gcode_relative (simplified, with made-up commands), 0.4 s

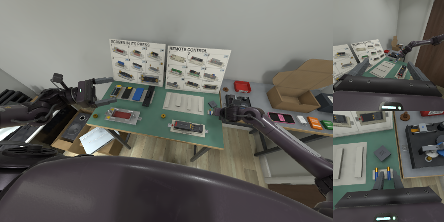R 568 -248 42, 57 0 -82, 0 -100 0, 24. L 408 305 313, 49 -87 -7, -87 -49 -3, 110. Base. Camera 123 14 663, 53 10 -84, 18 -98 0

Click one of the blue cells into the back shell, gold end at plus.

T1 G91 G1 X10.6 Y-0.2 Z-15.1
